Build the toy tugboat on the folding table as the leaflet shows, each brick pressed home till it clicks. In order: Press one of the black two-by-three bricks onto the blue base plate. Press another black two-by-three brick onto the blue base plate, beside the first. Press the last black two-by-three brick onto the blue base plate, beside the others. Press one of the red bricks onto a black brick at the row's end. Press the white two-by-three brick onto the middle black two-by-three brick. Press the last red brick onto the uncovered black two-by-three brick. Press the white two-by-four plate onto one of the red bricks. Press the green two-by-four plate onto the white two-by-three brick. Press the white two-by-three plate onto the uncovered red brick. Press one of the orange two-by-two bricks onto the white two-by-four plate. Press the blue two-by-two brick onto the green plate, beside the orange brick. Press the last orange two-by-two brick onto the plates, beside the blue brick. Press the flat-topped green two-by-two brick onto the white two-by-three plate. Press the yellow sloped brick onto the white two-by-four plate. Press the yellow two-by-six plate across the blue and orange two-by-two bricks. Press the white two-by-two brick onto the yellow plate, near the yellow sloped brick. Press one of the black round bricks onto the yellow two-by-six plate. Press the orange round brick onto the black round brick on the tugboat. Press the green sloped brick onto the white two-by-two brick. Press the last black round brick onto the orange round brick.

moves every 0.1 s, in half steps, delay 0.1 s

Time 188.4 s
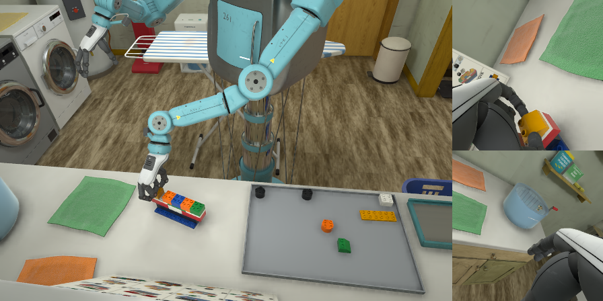C543 R390628499500600500427500432096t515488623i521606624m504606625e425611579 L444684404516599495549497587015t519474606i520433608m506455563e518614440

L508520499502500497500
L508518499
hold
hold
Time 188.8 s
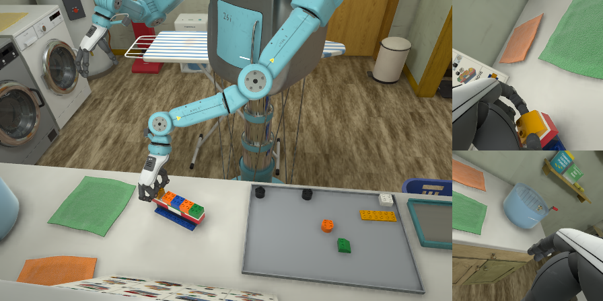C543 R390628499500600500427500432096t515488623i521606624m504606625e425611579 L445685404516599495549496587016t517474606i521433608m506455563e518614440

hold
L504512501
L503506500501500498500t501485494i500516492
L502502501t500495498i499506498
L500500500500500500500t500501500i500499500
Lt500502500
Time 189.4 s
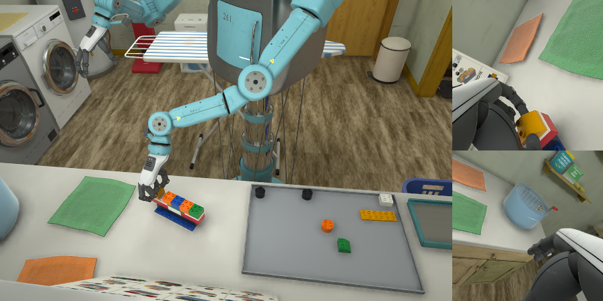C543 R390628499500600500427500432096t515488623i521606624m504606625e425611579 L444685404516599496549496587016t517474606i520432608m506455563e518615440

L501500498t500503500i501498500
L500498500t500503500i501498500
L500496500t500506501i500494500m500500502
L503484500t499503500i497495500m500501506
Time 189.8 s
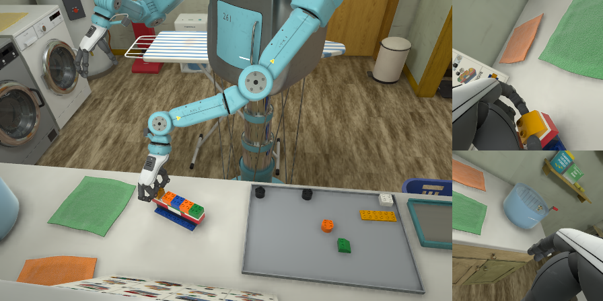C543 R390628499500600500427500432096t515488623i521606624m504606625e425611579 L445684404516599496549496587022t517479607i521429608m506455563e519615440

L508474499
L535470495500498500500m500500506
L567472492500496500500t500497500i498503500m500500507
L596482489500494503500t501495500i499505500e604536455
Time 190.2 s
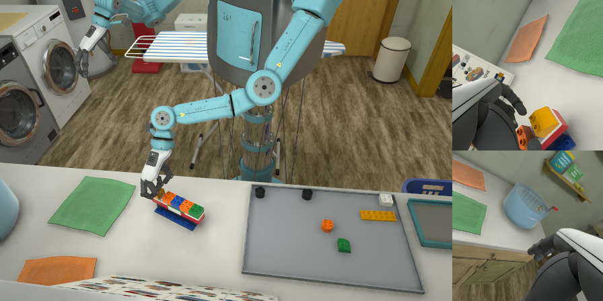C543 R390628499500600500427500432096t515488623i521606624m504606625e425611579 L452678403516599495548496588024t516480606i517426608m506456571e529619434

L607494488500494503500t501495500i500505500e612530459
L611500489500494503500i500504500e613522467
L611502489500492503500t500501500i500501500
L610502487500492503500t500499499i501504498m500500499
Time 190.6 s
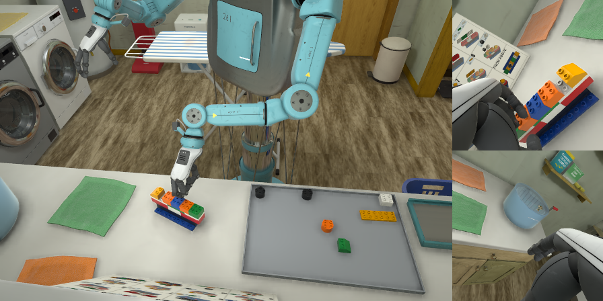C543 R390628499500600500427500432096t515488623i521606624m504606625e425611579 L474677400513599496544498590017t517475607i517431608m506456575e553624427

L611502486502492501500t500501500i500501500m499500500
L611502486502492501500t500500499i500502499
L610504487500492503500t500499500i499499500
L610508487500494503500i500499500e603472490
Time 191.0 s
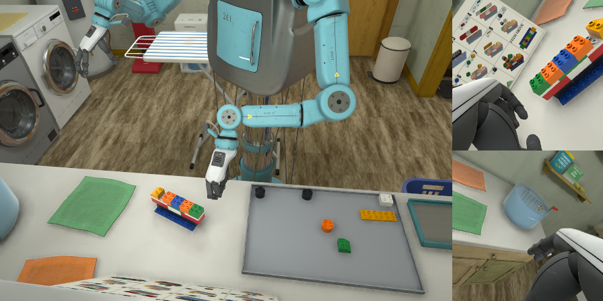C543 R390628499500600500427500432096t515488623i521606624m504606625e425611579 L498678398511599497539499592016t517476606i517433607m506456574e576622425

L610510487500494503500m501500500e600462490
L610510487500492503500e596454495
L610510487502492501500e591446498
L610510487502492501500e584438498
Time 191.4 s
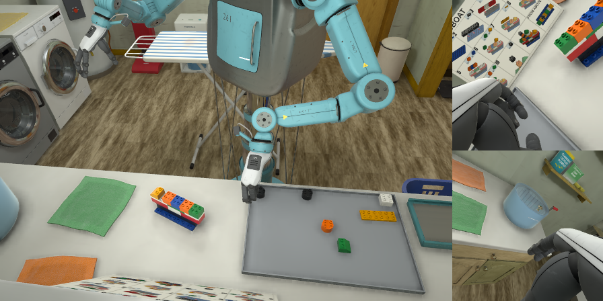C543 R390628499500600500427500432096t515488623i521606624m504606625e425611579 L521680395509600498534499594015t517474606i517432607m507456574e597613424

L610510487500492503500e578428495
L610510487500494503500
L608510486500494503500
L608510486500492503500
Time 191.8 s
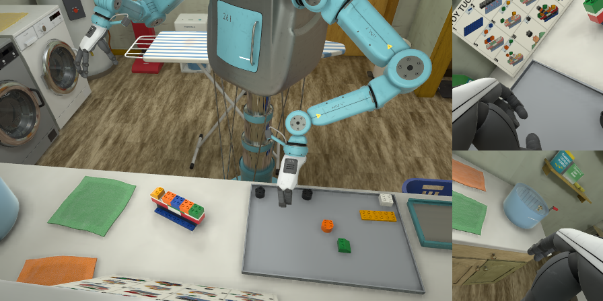C543 R390628499500600500427500432096t515488623i521606624m504606625e425611579 L544682392507600498530500595015t517474606i517432607m507456574e611596422

L610510487500492503500
L610510487500492503500
L610510487500492503500
L610510487500492503500
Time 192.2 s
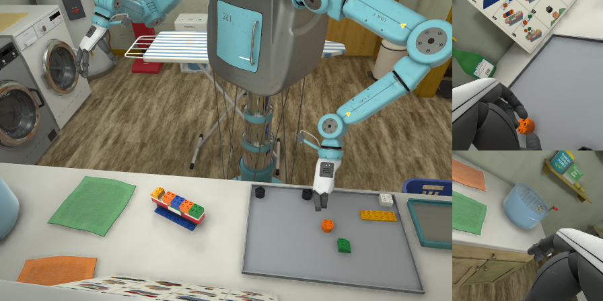C543 R390628499500600500427500432096t515488623i521606624m504606625e425611579 L567684390504600499524500597015t517474606i517432607m507456574e616579419

L610510487500492503500
L610510487500492503500
L610510487502492504500
L604508488502492504500
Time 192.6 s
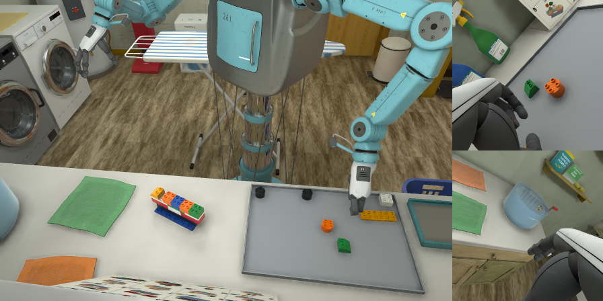C543 R390628499500600500427500432096t515488623i521606624m504606625e425611579 L590686387502600500520500598015t517474606i517432607m507456574e614569416

L593508489500492503500
L567506492502494501500
L542504495502496501500
L520502498500496500500
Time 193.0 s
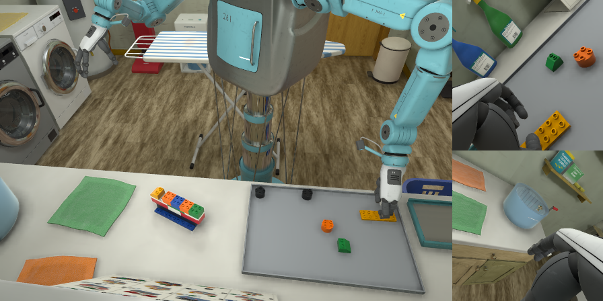C543 R390628499500600500427500432096t515488623i521606624m504606625e425611579 L605687385500600501516499599015t517474606i517432607m507456574e614569416

hold
hold
hold
hold
hold
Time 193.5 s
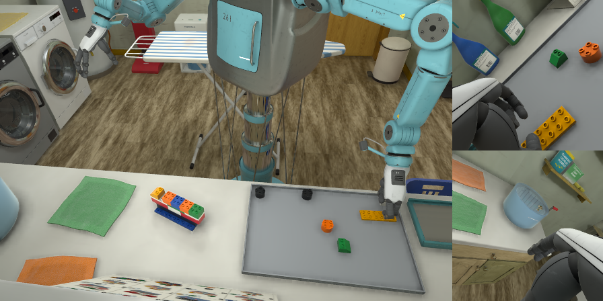C543 R390628499500600500427500432096t515488623i521606624m504606625e425611579 L606687385501600500514500599015t517474606i517432607m507456574e614569416

hold
hold
L498498499
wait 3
L499512502
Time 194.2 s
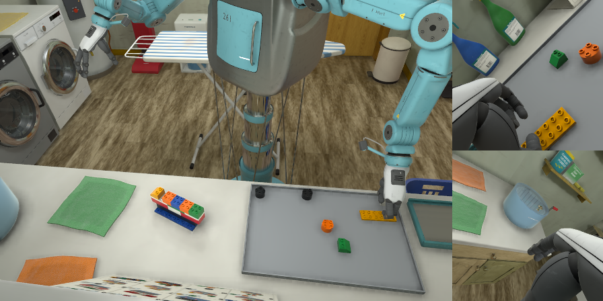C543 R390628499500600500427500432096t515488623i521606624m504606625e425611579 L606687385501600500514500599015t517474606i517432607m507456574e614569416

L499526502
L499534502499500502500
L502534501
L502528501
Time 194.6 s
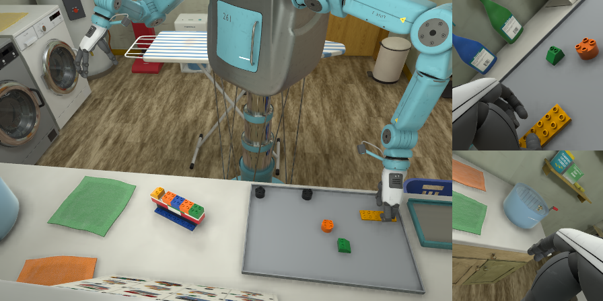C543 R390628499500600500427500432096t515488623i521606624m504606625e425611579 L605693385500600500515500599015t517474606i517432607m507456574e617576420

L500518500t500498500i500502500
L498510499t500495500i500505500
hold
L500502500i501505500
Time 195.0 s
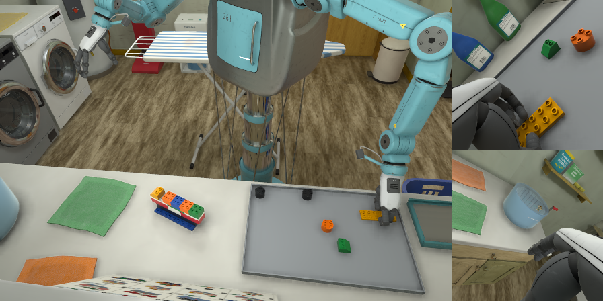C543 R390628499500600500427500432096t515488623i521606624m504606625e425611579 L605696385500600500515500599011t517472606i517435608m507456574e618579421

Lt501498500i501505500
Lt501500500
Lt500500499i500503499m500500499
Lt500495497i501506496m500500497
Lt500491496i501508495
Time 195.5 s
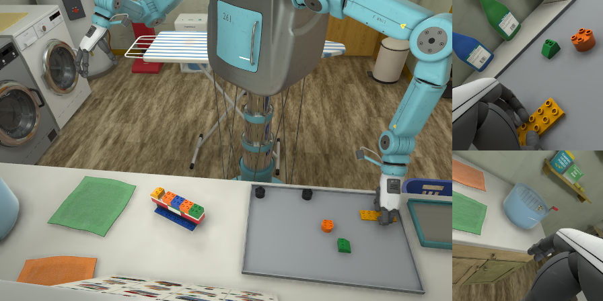C543 R390628499500600500427500432096t515488623i521606624m504606625e425611579 L605696385500600500515500599008t518471606i518438608m507456573e618579421

Lt500495498i501505497m500500497
L500500500t500493497i501508497m500500497
L500498500m500500497
L500488500i502509496m500500497
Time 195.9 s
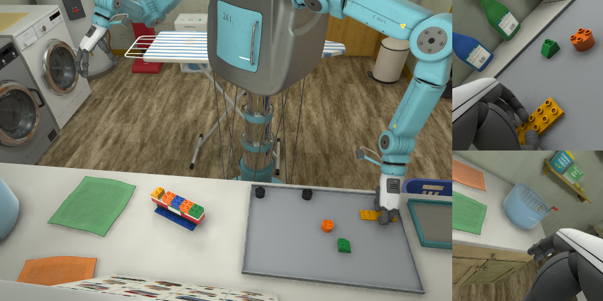C543 R390628499500600500427500432096t515488623i521606624m504606625e425611579 L605696385500600500515500599007t518469606i518438608m507456569e618578421

L496474499500502500500t501492497m500500497
L476456501i502510495m500500497
L450448501500504500500m500500497
L423458503500506500500t500491496m500500497
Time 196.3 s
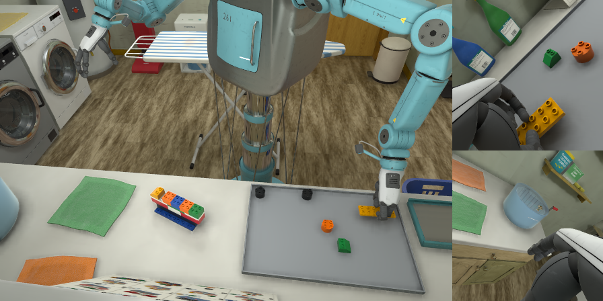C543 R390628499500600500427500432096t515488623i521606624m504606625e425611579 L600688386500600500516500599007t518470607i518438608m507456566e614570417

L402476504500508500500
L393486507500510500500i502510495m500499498
L391490508502510501500t501490495i502511495
L393490507500510500500
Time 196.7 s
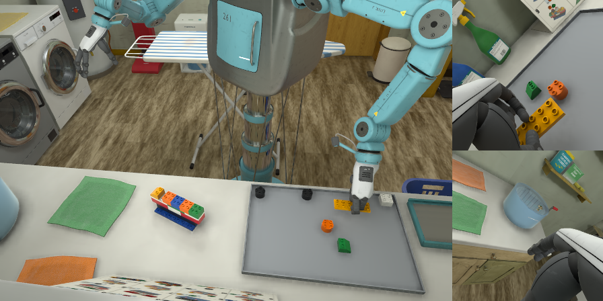C543 R390628499500600500427500432096t515488623i521606624m504606625e425611579 L579684387500600500522500597008t518470607i518438608m507456563e614570416

L393490507500510500500i502512494
L393488507500510500500
L393488507500510500500
L393490507500510500500
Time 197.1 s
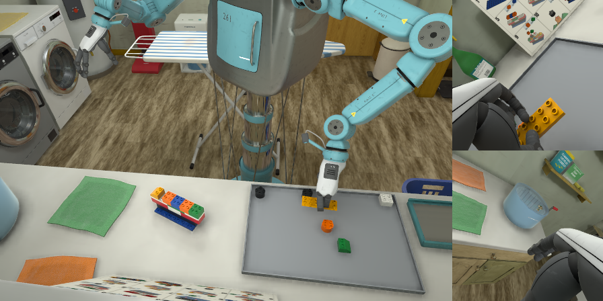C543 R390628499500600500427500432096t515488623i521606624m504606625e425611579 L556682388500600500529500596008t518470607i518439609m507455563e615583420

L393490507500510500500
L393490507500510500500
L393490507500510500500
L393490507499510502500
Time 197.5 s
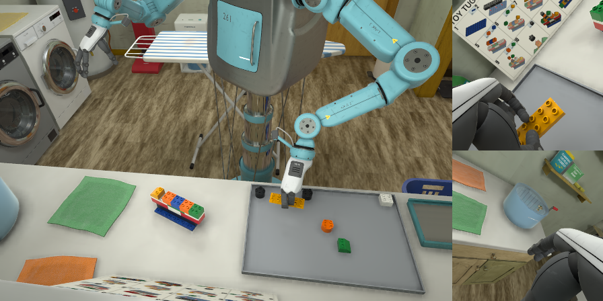C543 R390628499500600500427500432096t515488623i521606624m504606625e425611579 L533680390501600500535499594008t518470607i518439609m507455563e608601423

L393488507499510502500e431564496
L394490505500510500500
L394490505500510500500
L393492507500508500500
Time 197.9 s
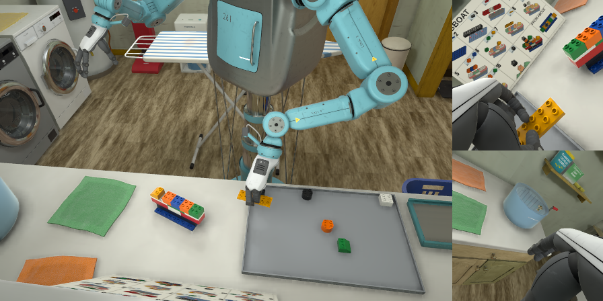C543 R390628499500600500427500432096t515488623i521606624m504606625e425611579 L511677391500600500542499591008t518470607i518439609m507455563e593614422

L393492507499508502500
L393496507499510502500
L393498507500510500500
L393498507500510500500
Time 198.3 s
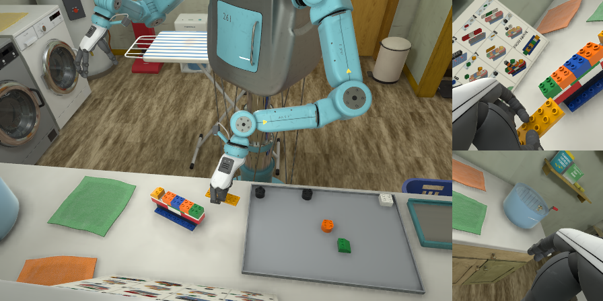C543 R390628499500600500427500432096t515488623i521606624m504606625e425611579 L488676393501600500548500588008t518470607i518439609m507455563e572621423

L393498507499508502500e402504504
L400500507499508502500
L411498506500508500500
L435500505500508500500
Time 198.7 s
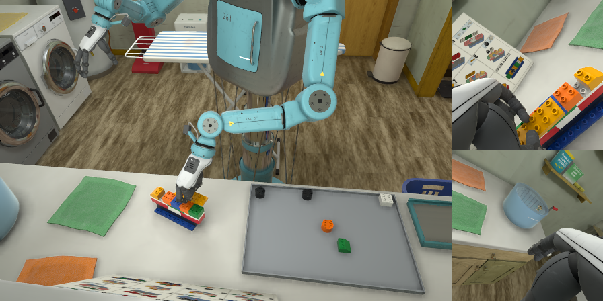C543 R390628499500600500427500432096t515488623i521606624m504606625e425611579 L467676394501600500553499585008t518470607i518439609m507455563e552621424

L458500502499506502500
L482500501
hold
hold
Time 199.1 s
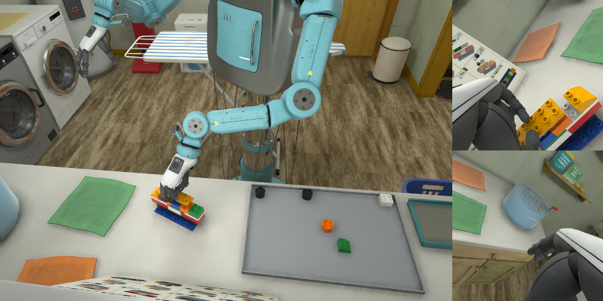C543 R390628499500600500427500432096t515488623i521606624m504606625e425611579 L461676394500600500555500583008t518470607i518439609m507455563e547621425

hold
hold
hold
Lt500489495
hold
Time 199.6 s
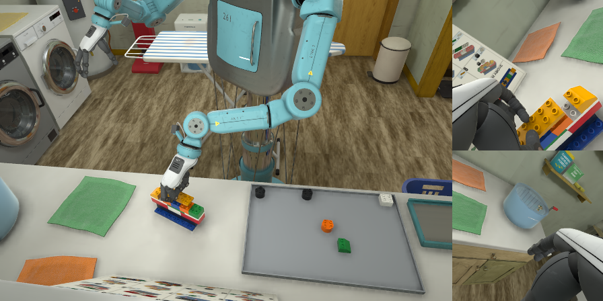C543 R390628499500600500427500432096t515488623i521606624m504606625e425611579 L461676394500600500555500583008t518470607i518439609m507455563e547621425

hold
L501504498
L500510497
L500512497
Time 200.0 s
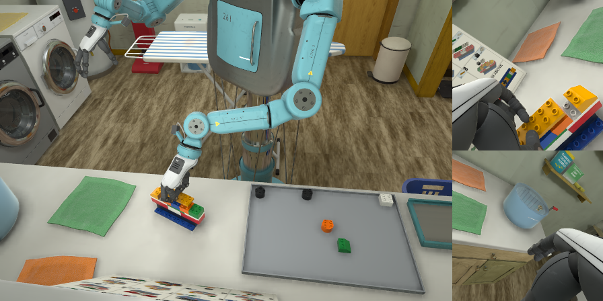C543 R390628499500600500427500432096t515488623i521606624m504606625e425611579 L461677394500600500555500583008t518470607i518439609m507455563e547621425

L498510499
L500506497
L500504497
L500504497
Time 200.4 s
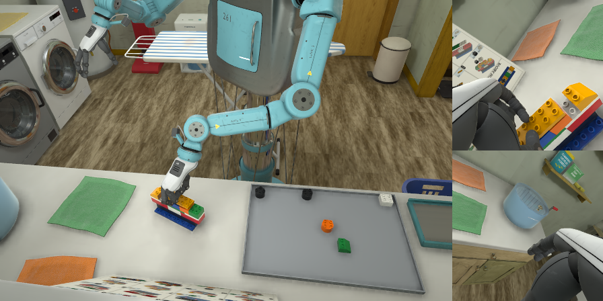C543 R390628499500600500427500432096t515488623i521606624m504606625e425611579 L461679393500600500555500583008t518470607i518439609m507455563e547621426

L500504497
L501508498
L501514498
L504520501501500498500
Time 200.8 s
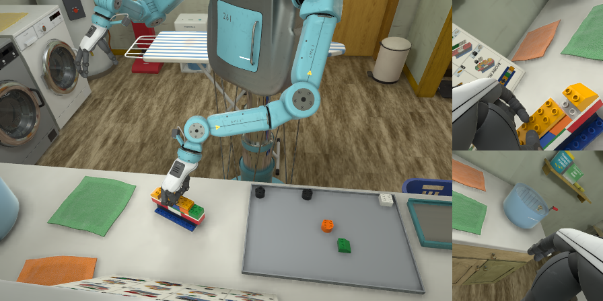C543 R390628499500600500427500432096t515488623i521606624m504606625e425611579 L461679393500600499555501583008t518470607i518439609m507455563e547621426

L506526502
L506530502502500497500
L508534503
L508538503504500495500
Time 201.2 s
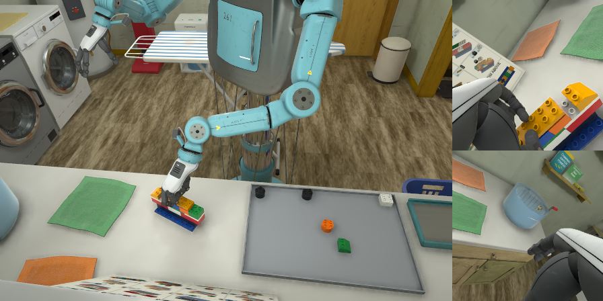C543 R390628500500600500427500432096t515488623i521606624m504606625e425611579 L461680393499600500556501583008t518469606i518438607m507455563e547621426

L510542503
L510544503502500494500
L512544504
L512544504
